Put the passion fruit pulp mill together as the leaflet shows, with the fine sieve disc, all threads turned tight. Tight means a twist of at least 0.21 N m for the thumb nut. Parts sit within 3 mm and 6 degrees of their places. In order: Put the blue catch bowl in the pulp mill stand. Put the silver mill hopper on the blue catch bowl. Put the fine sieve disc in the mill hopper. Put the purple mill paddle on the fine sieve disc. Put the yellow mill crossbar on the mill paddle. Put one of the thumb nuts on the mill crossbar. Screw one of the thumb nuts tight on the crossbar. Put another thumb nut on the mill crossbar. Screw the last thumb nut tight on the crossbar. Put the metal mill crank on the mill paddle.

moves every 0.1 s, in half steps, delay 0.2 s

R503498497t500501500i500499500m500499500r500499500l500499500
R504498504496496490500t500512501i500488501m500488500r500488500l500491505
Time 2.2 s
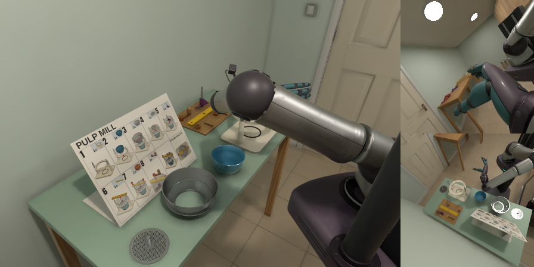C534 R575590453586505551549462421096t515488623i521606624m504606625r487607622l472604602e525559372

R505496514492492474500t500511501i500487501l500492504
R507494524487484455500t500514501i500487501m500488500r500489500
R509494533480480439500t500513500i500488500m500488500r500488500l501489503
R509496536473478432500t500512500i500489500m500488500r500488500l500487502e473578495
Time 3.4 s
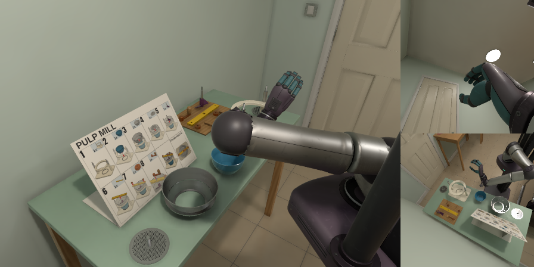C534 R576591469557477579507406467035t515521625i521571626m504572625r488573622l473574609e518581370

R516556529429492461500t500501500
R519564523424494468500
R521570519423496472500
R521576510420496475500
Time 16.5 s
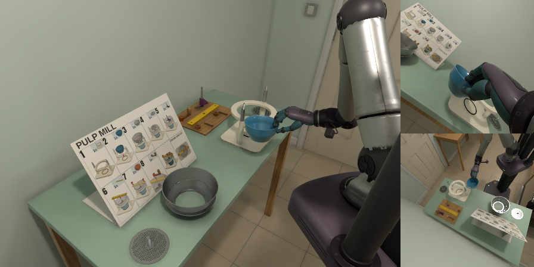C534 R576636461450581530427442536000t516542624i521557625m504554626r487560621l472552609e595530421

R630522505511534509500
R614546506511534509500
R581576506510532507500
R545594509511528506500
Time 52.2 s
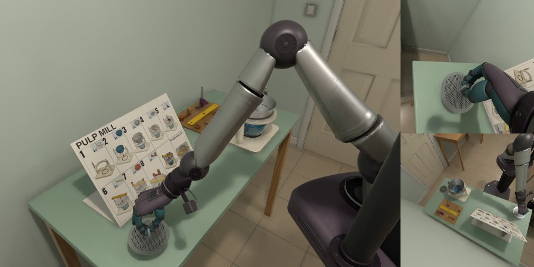C534 R464660368489599497403489478002t515537624i524556625m506553624r491540558l479540553e544539394

hold
Ri498489496r499501499l500501499
hold
hold
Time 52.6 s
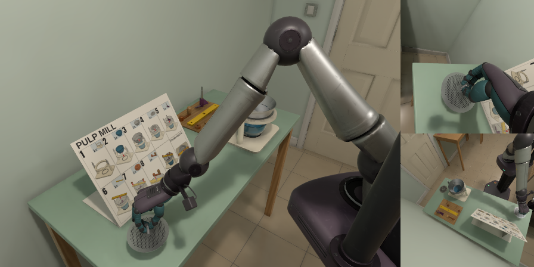C534 R464658368490599497403489477000t514539623i525557625m506550623r490541557l479541552e545538394

R501478530501508501500i496488496m500498500r500502499
R500458561501514501500
R501436596499522501500
R501428610499526501500
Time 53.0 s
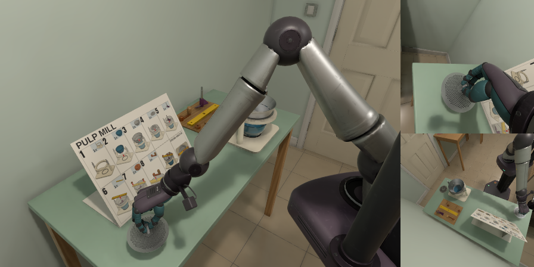C534 R464657370489599498403489479000t514539623i524557626m506549623r490543556l478542551e547536395

R501424619499528501500
R498422619499528501500t504514495i498486494m501500500
R499422620499528501500
R502422620499528501500
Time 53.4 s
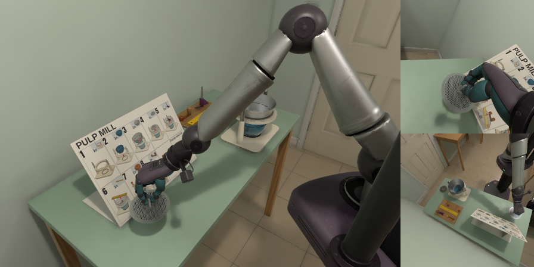C534 R463645389488599498401488494000t514539623i524557626m506548623r490543556l478542551e557531400

R506426622500528500500
R511428623500530500500
R515434625500530500500
R522438626499530501500
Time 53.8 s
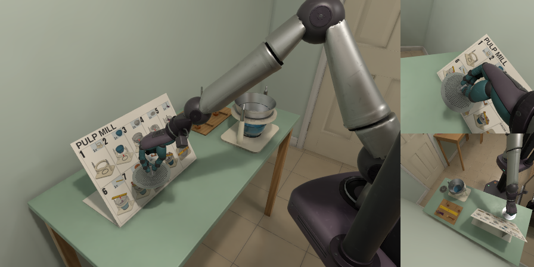C534 R463634407488599499401488508000t515539623i526556625m507549624r490543556l478542551e564528403

R533446626499530501500
R540452628499530501500
R549460628500530503500
R556470627501530501500t505514495i495487495m499500500
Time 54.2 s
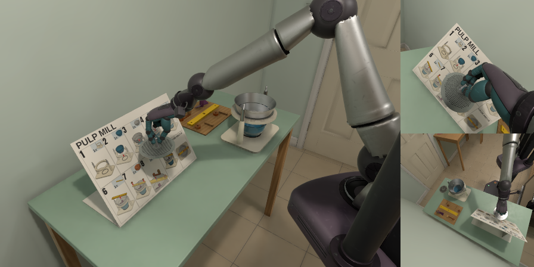C534 R467623431488599501405488528000t515539623i526556625m507549624r490543556l478542551e572525405

R564478624501530501500
R570484621499530501500
R577488620499530501500
R581494619500528503500
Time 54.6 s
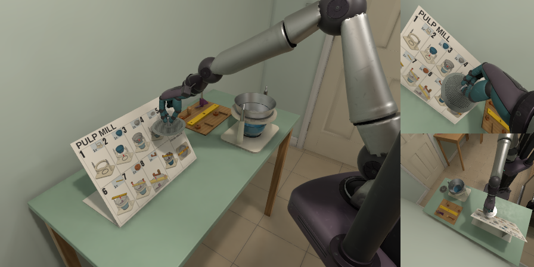C534 R476618453487599503411487544000t515539623i524557626m506549623r490543556l478542551e577525408

R587494613501528501500
R591496609501528501500
R597494604500530500500i497485493
R603494598500530500500
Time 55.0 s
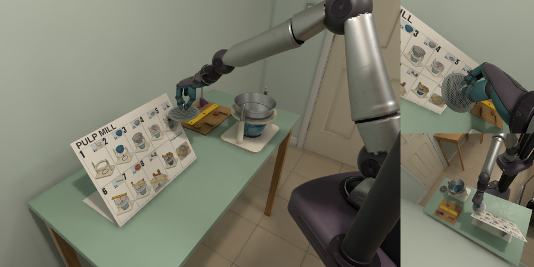C534 R487617471487599504419486557000t515539623i524557626m506549623r490543556l478542551e582526411

R610492591500530503500
R616490585500530503500i497486494m501501501
R620490578500530503500
R623488570501530501500
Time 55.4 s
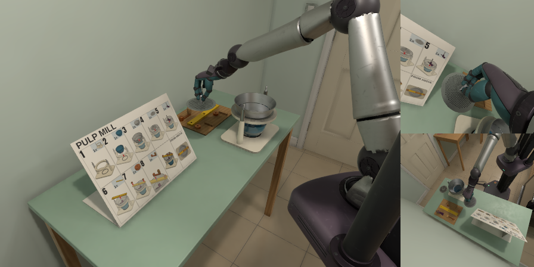C534 R506616490487599507432486572000t515539623i524557625m506549623r490543556l478542551e589525414

R628488563501528501500
R631486557501528501500
R635486553500528500500
R635486550500528500500
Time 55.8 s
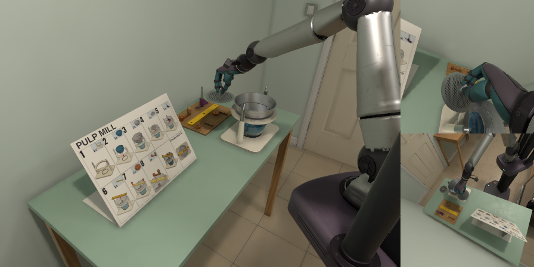C534 R527615503487599509445485582000t515539623i524557625m506549624r490543556l478542551e596524413

R635488550500528500500
R629494548500528503500
R608520540501528501500
R582548530501526501500
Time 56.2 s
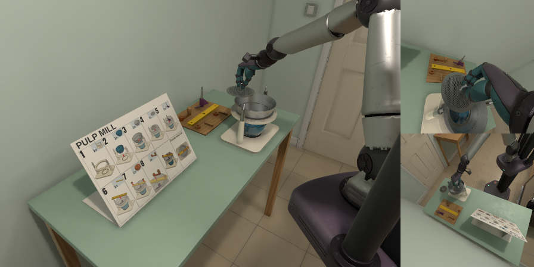C534 R547613511488599511457485589000t515539623i524557625m506549624r490543556l478542551e602523413

R545566515500518500500m500502501
R521562505500512500500
R507544499500506500500
R503524497500504500500
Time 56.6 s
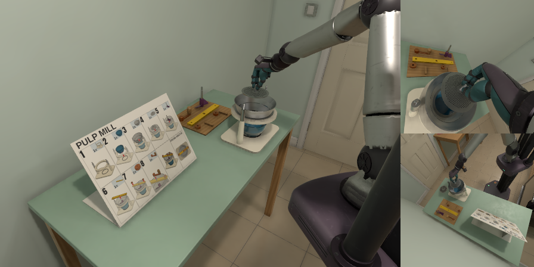C534 R562619517489599513471485595000t515539623i524557625m506549624r490543556l478542551e603525415

R501510499
hold
hold
hold
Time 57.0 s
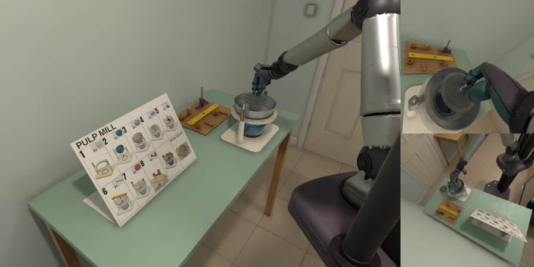C534 R563625517489599513474485595000t515539623i524557625m506549624r490543556l478542551e602526417

R500520497503500497500
R499544496503500494500
R499570496503500494500
R499580496
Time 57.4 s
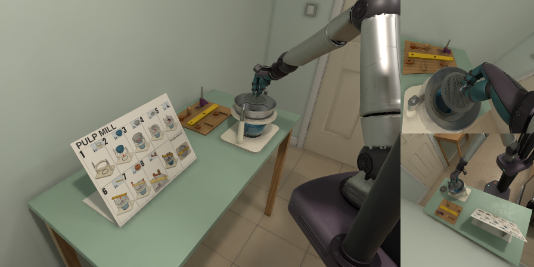C534 R563627517490599513474484595000t515539623i524557625m506549624r490543556l478542551e601527417

R501580499
R501574499
R501556499
R501540499
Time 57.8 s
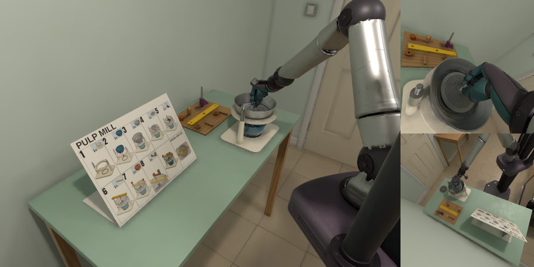C534 R562641517492599514474484595000t515539623i524557625m506549624r490543556l478542551e597532423

R501524499
R501514499
R501506499
hold
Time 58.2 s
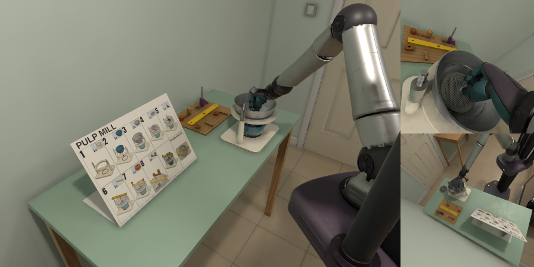C534 R562648517492599514474484595000t515539623i524557625m506549624r490543556l478542551e596536427

hold
Rt504513496m500503502
hold
hold
R501500496
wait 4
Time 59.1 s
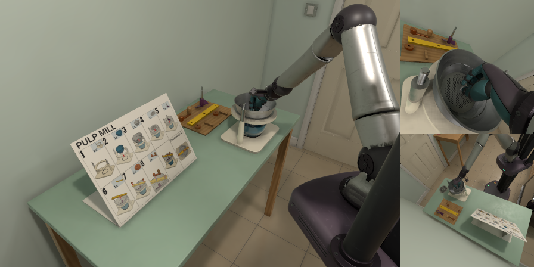C534 R562648517492599514474484595000t515539624i524557626m506550625r490543556l478542551e596536428

R501500496
hold
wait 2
Rt503509497i498489496m500501500
Rt501503499i499496499
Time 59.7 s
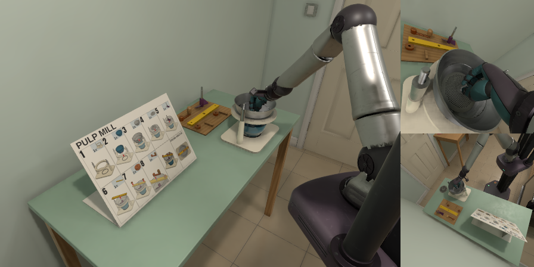C534 R562648516492599514474484595000t515539624i524557626m506550624r490543556l478542551e596536428

Rt500499500i500501500
Rt500497500i500503500m500504501
Rt500495500i500505500m500506501
Rt500490500i500508499m500514500r500498504l500499504
Rt500493500i499507499m500516500r500499503l500499503
R501498499i499501499m501510500r500498507l501498506
